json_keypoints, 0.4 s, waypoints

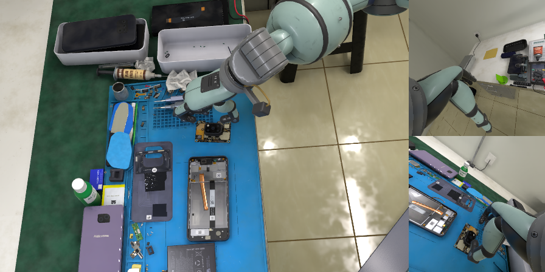R 357 -643 29, 0 1 -100, 63 -78 0, 28, tips 16 17 107, 16 77 108, 6 44 74, -10 40 66. L 626 -15 276, 0 0 -100, -100 0 0, 96, tips 15 12 123, 21 -106 124, 4 -106 125, -13 -107 122. Camera 644 -278 852, -28 -38 -88, -68 73 -10
{"right": {"points": [357.1, -643.4, 148.6, 342.1, -623.8, 28.8, 372.6, -661.3, 28.5], "thumb": [16.1, 17.0, 106.8], "index": [16.2, 76.9, 107.9], "middle": [6.0, 43.7, 74.3], "ring": [-10.1, 39.9, 66.2]}, "left": {"points": [626.0, -15.6, 395.8, 568.2, -15.5, 275.7, 684.2, -15.1, 275.9], "thumb": [15.1, 12.0, 123.1], "index": [21.1, -105.7, 124.2], "middle": [4.0, -106.2, 125.3], "ring": [-12.5, -106.9, 121.5]}}

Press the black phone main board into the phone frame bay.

{"right": {"points": [354.1, -643.4, 148.6, 339.3, -623.7, 28.7, 369.9, -661.1, 28.5], "thumb": [15.8, 16.5, 106.7], "index": [15.6, 76.8, 107.3], "middle": [6.0, 43.7, 74.2], "ring": [-10.1, 39.8, 66.4]}, "left": {"points": [626.2, -15.5, 395.6, 568.6, -15.3, 275.4, 684.6, -14.8, 275.8]}}
